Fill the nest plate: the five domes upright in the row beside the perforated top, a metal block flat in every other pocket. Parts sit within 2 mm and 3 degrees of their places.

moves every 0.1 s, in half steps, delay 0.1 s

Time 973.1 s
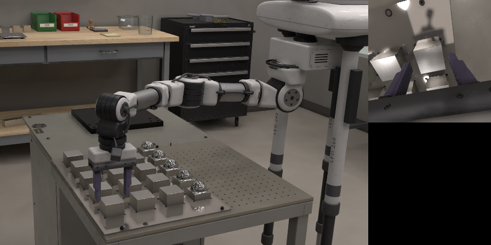C517 R461631555499600497410498456066e508586633

R533400534
R551410550
R566426563
R575444572e477476602
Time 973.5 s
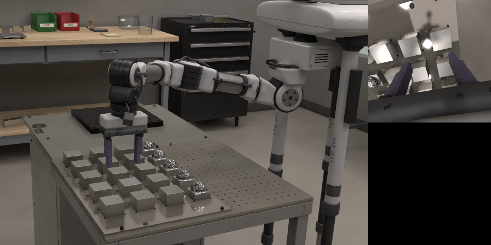C517 R470616564498600497410497456066e504576648

R578454575500500500500
R573466568
R562476559
R546486543
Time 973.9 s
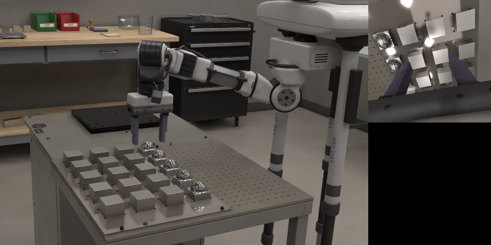C517 R485608578498600497410497456066e502572666

R531492529
R517498514
hold
hold
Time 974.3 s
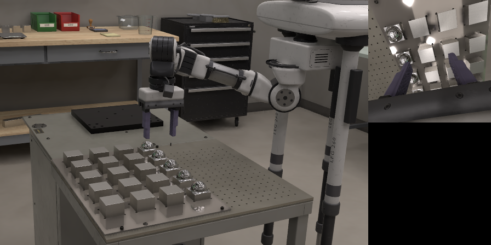C517 R489608582499600498410498456066e501572670

R500500500
hold
hold
hold
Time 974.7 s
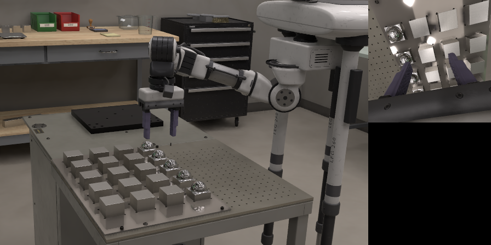C517 R489608582499600498410498456066e501572670

hold
hold
hold
hold
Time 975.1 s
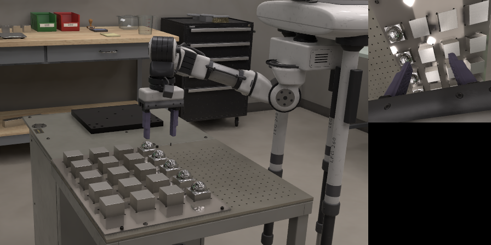C517 R489608582499600498410498456066e501572670

done
